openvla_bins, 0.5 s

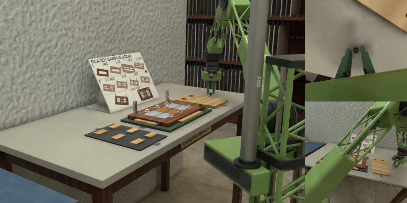R 358 -46 2188, 0 97 24, -100 2 -9, 24. Base. Camera 497, 0 -97 -25

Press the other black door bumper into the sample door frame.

128 130 129 130 128 128 15 128 128 128
